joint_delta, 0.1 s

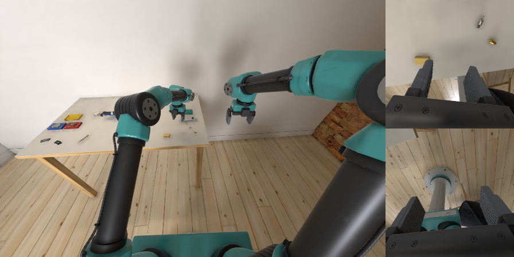R joints -14 18 107 -22 62 25, 545 -247 284, 0 0 -100, 0 -100 0, 94. L joints -18 57 65 -21 66 9, 765 74 137, 0 0 -100, -33 -94 0, 53. Camera 53 -3 687, 74 -2 -68, -3 -100 0

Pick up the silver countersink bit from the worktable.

R500500500500500500500 L488552459498489490497
